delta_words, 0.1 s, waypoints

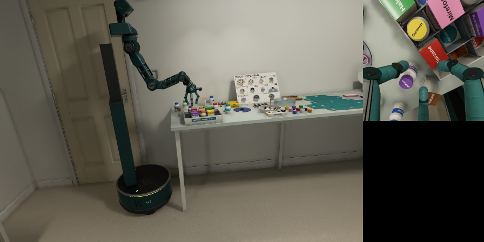R 53 423 1731, 1 100 0, -90 1 -44, 59, tips 0 -38 153, 33 19 153, -33 19 152. Base. Camera 1396, -3 31 95, 100 9 0

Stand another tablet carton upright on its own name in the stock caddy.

R left 60 down 10 away 30 cw 9 open 3t500499500i501501500m498501500 B500500500
